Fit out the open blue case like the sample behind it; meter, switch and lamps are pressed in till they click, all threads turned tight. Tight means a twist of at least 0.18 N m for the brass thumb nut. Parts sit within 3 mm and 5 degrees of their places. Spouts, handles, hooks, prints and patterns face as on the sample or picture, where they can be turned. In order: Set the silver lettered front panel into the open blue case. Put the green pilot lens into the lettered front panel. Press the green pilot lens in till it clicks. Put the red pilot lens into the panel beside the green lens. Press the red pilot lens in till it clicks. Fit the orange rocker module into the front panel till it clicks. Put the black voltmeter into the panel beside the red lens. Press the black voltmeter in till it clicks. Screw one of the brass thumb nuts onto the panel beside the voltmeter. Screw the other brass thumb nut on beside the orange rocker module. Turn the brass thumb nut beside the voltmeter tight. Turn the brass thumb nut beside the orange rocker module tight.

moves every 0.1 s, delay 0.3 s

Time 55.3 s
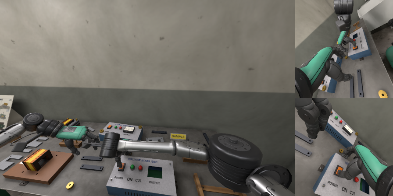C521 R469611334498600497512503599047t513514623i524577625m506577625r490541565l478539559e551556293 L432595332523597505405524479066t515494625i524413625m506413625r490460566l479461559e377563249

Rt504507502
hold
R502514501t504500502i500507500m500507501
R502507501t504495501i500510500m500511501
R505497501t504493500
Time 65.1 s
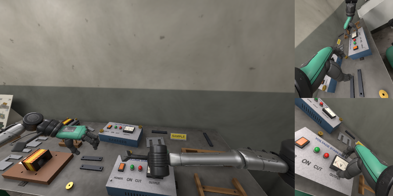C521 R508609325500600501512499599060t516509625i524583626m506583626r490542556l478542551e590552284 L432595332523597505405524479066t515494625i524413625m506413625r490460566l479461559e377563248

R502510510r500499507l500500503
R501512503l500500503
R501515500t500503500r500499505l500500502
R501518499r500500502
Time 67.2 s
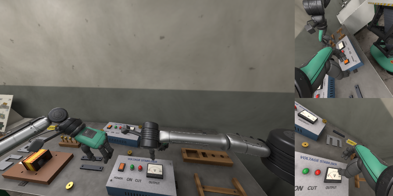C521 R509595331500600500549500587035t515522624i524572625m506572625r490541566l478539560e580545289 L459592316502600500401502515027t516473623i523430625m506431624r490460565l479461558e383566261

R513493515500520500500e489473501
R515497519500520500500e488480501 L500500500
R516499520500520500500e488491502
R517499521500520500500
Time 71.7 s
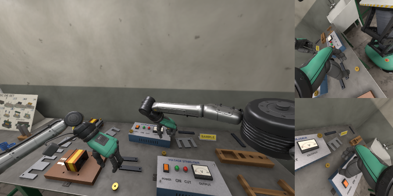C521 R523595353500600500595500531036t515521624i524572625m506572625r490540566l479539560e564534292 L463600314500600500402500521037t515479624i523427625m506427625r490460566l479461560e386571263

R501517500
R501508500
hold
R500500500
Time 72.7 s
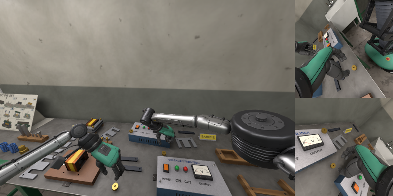C521 R524607355500600500595500531036t515521624i524572625m506572625r490540566l479539560e563539293 L464609314500600500402500521037t515479624i523427625m506427625r490460566l479461560e386573261

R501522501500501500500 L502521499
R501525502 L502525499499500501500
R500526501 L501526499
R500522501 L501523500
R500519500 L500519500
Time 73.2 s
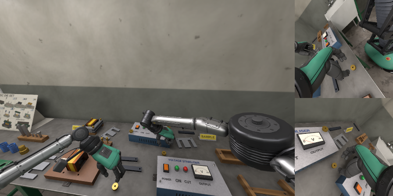C521 R524613355500600500595500530036t515521624i524572625m506572625r490540566l479539560e561543293 L464615314500600500402500521037t515479624i523427625m506427625r490460566l479461560e387575260

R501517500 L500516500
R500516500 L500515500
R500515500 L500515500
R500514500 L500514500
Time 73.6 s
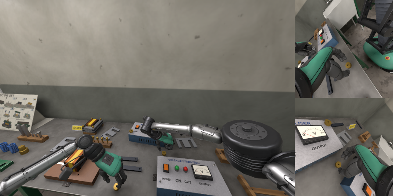C521 R524623356500600500595500530036t515521624i524572625m506572625r490540566l479539560e559548293 L464624314499600499402500521037t515479624i523427625m506427625r490460566l479461560e388578260

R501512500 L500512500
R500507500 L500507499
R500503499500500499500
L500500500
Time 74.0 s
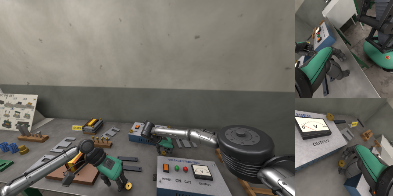C521 R524628356500600500595500530036t515521624i524572625m506572625r490540566l479539560e558551293 L464630314499600499402500521037t515479624i523427625m506427625r490460566l479461560e389580259

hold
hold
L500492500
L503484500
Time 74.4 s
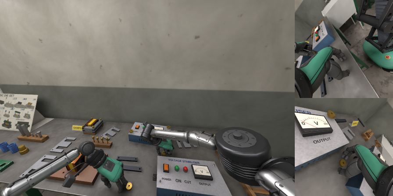C521 R524630356501600500595500530036t515521624i524572625m506572625r490540566l479539560e557551293 L464631314500600499402500521037t515479624i523427625m506427625r490460566l479461560e389580259

R500499500 L513479500
L526481499
L536490499
L538500500
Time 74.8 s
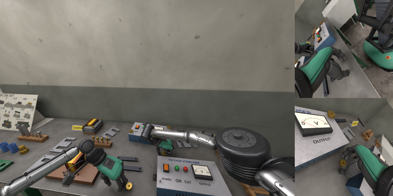C521 R524630356501600500595499530036t515521624i524572625m506572625r490540566l479539560e557551293 L468625314500600500402500521037t515479624i523427625m506427625r490460566l479461560e389579260

L526510500
L511515500
L501516500
L500514500
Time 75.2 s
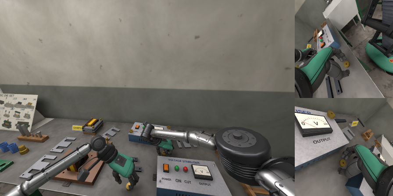C521 R524630356500600500595500530036t515521624i524572625m506572625r490540566l479539560e557551292 L480626313499600499402499521037t515479624i523427625m506427625r490460566l479461560e397585266

L500509500
hold
hold
hold
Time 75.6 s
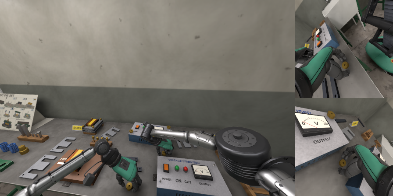C521 R524630356501600500595500530036t515521624i524572625m506572625r490540566l479539560e557551293 L480631314499600499402500521037t515479624i523427625m506427625r490460566l479461560e398587265

hold
Rt500505500i500496500m500495500 Lt500494500i500504500m500504500
hold
Rt500505500i500496500 Li500504500m500504500
Rt500504500i500496500m500495500 Lt500496500i500504500m500504500
Rt500504500i500496500m500495500 Lt500496500i500504500m500504500
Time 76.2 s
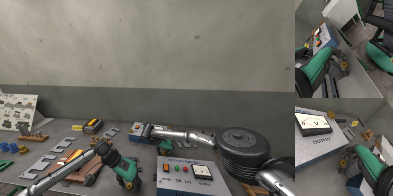C521 R524630356501600500595500530030t515524624i524570625m506569625r490540566l479539560e557551293 L480631314499600500402500521030t515475624i523430625m506430625r490460566l479461560e398586265

Rt500504500i500496500 Lt500496500i500504500m500504500
Rt500504500i500496500m501500500 Lt500496500i500504500m500504500
Rt500499500i500496500m500501500 Lt500501500i500504500m500499500
Ri500496500 Li500505500m500499500
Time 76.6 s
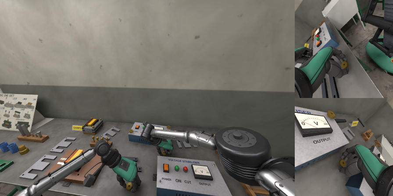C521 R524630356501600500595500530021t515528625i524565625m506565626r490540566l479539560e557551293 L480631314499600500402500521022t515471625i523435625m506434625r490460566l479461560e398586265

Rt500504499i499499500m500497499 Lt500496499i500501500m500502499
Rt501511497i499498499m500494498r500500498l500501498 Lt501489497i500502499m500505499r500500498l500500498
Ri499499499m500495498r500500497l501500497 Lt501488497r500500497l501500497
R500495500t500508498m500496499l501500497 L500495500t501491498
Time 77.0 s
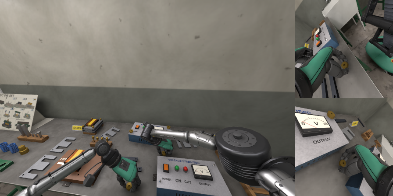C521 R524630356501600500595500530022t515527625i524562625m506565625r490540566l479539560e557551293 L480631314499600500402500521022t515472625i524438626m506433625r490460566l479461560e398586265

R500487500t500508498i500497499r500500497l501501497 L500487499t501492498i499503499m500505498r500500497l501499497
R500475500500496500500t500509498i500496499m500494498r500500497l501500497 L500474500t501491498i499504499m499507498r500500497
R500464500500490500500l500500498 L500460499l500500498
R500456500500485501500r500500497l500500498 L501448499500501500500r500500497l500500498
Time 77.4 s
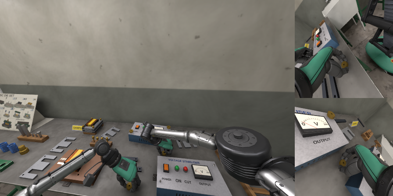C521 R524628356501600500595500530019t516530624i523563625m507565625r490540563l479539556e558550293 L480628313499600500402500521019t515469624i524437625m507434626r490460563l479461557e397586265

R500452499500482501500l500500498 L502443499500502500500t500489497i499504499l500500498
R501453498500480500500 L510448499500503500500t500487496i499505498m500507497r500499497l500499498
R504457498500480500500t500510498r500501498l500501498 L525459498500503500500t501486496l500499498
R510466495500481500500 L538476497500503500500t501486496m500508497r500499498
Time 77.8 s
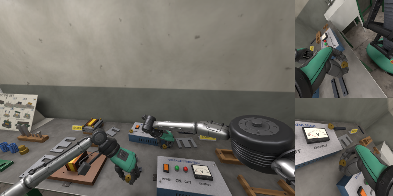C521 R524612356500600500588500547019t516530624i524563625m507565625r490540559l479540554e566539293 L480610314500600500403500523018t515469624i524437625m506435626r490460560l479460554e397582270

R518477492500481500500t500511497r500501498 L546492498l500499498
R526488487499482500500i499496499r500501498l500501499 L549504498500502499500r499499499
R532496484499483500500m499493497 L550507497500502499500
R535501481500483500500 L545510497
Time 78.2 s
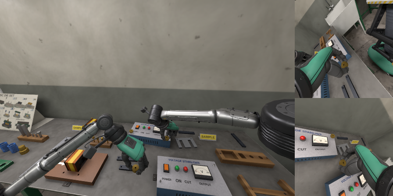C521 R529597353500600500570499572018t516530624i524563625m507565625r490541557l478541552e579530289 L496599313499600500404499526018t515469624i523438625m506435625r490459557l478459551e407582280

R535504481500483500500t501512497i499495499m499492497r499502499 L537513497500501500500t500487496m500508497r500499499
R535504481500483500500t501513496i499495498 L524516498
R535504481499483500500 L511515498
R535503480499483500500 L502512499
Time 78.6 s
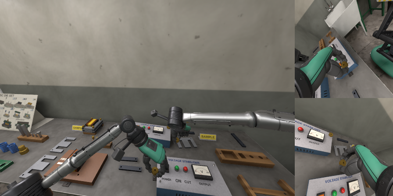C521 R541597347500600500553500585018t516530624i524563625m506564625r490542556l478541551e597528279 L511603312500600500404500529018t515469624i523438625m506435625r490458557l478458551e421585286

R535503481500484500500t500513496
R535503481500484501500
R536504481500483501500
R536503481500483500500
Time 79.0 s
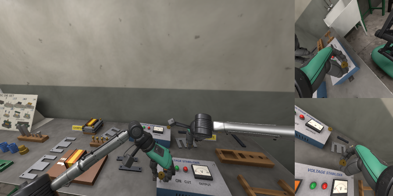C521 R555599339500600500532500595018t516531624i523562625m506564625r490543556l478541551e613529264 L514608311500600500404500529018t515469624i523438625m506435625r490458556l478458551e422587285

R536504481500483500500
R533506483500485500500
R528511485500487500500
R519513490500491500500
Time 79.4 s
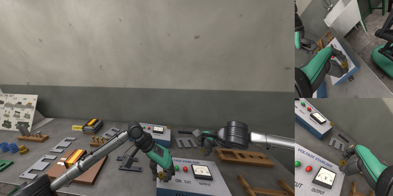C521 R571601331499600500506500600018t516531624i523562625m506564625r490543556l478541551e624534245 L514608311500600500404500529018t515469624i523438625m506435625r490458556l478458551e422587285

R509514495
R502511498
R499506500
R499501500500500499500
